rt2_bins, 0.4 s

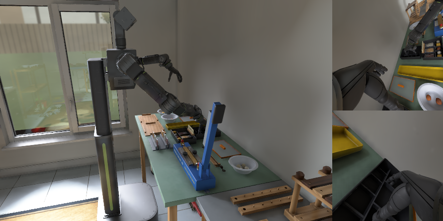R 587 -107 19, 0 0 -100, 100 -1 0, 77, tips 13 -6 104, 20 84 105, 5 84 105, -8 33 56, -18 33 50. L 464 242 336, 0 0 -100, -77 64 0, 81, tips 13 10 103, 18 -89 104, 3 -90 105, -11 -90 102, -24 -88 86. Base. Camera -11 -1377 652, 23 92 -32, 97 -25 -2

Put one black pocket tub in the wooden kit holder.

0 128 128 128 128 128 128 102 128 136 129 128 124 129 128 124 128 128 128 128 128 128 128 128 128 128 128 128 128 0 128 128 128 128 128 128 128 128 128 128 128 128 128 128 128 128 128 128
